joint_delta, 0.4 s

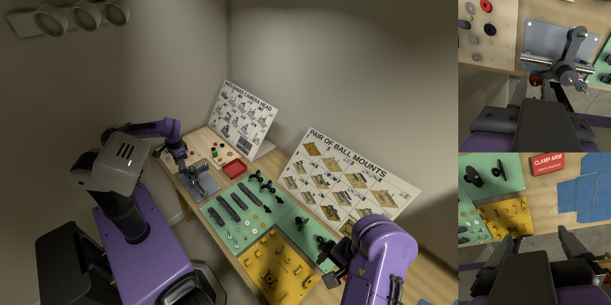R joints 169 68 41 98 56 150 142, 401 -409 228, 0 0 -100, 0 -100 0, 94. L joints 109 85 103 138 -9 -141 113, 306 282 107, 0 0 -100, 0 -100 0, 31. Torso joints 621. Base. Camera 102 -371 811, 42 57 -70, 79 -61 -2

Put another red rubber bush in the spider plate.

L464510490385441467235500
